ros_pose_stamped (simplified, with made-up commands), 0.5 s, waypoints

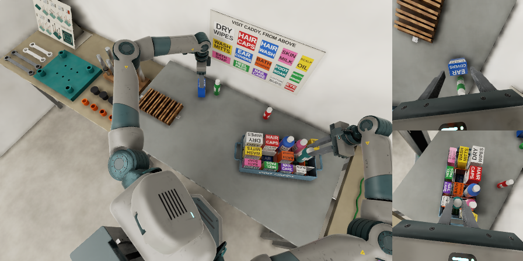R 680 -177 1007, -22 27 -94, 78 63 0, 25. L 649 478 933, 0 0 -100, 71 70 0, 80. Base. Camera 116 -85 1890, 27 33 -90, 73 -68 -3
right_pose: {position: {x: 0.6803, y: -0.1774, z: 1.0067}, orientation: {x: -0.426, y: -0.887, z: -0.075, w: 0.160}}
right_gripper: {position: 0.0251}
left_pose: {position: {x: 0.6488, y: 0.4775, z: 0.9334}, orientation: {x: 0.385, y: 0.923, z: 0.000, w: 0.001}}
left_gripper: {position: 0.0797}
base: {forward: 0.0000, left: 0.0000, turn_left: 0.000}

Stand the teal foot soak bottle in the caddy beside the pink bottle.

right_pose: {position: {x: 0.6814, y: -0.1785, z: 0.9751}, orientation: {x: -0.426, y: -0.887, z: -0.075, w: 0.158}}
right_gripper: {position: 0.0223}
left_pose: {position: {x: 0.6487, y: 0.4777, z: 0.9335}, orientation: {x: 0.385, y: 0.923, z: 0.000, w: 0.001}}
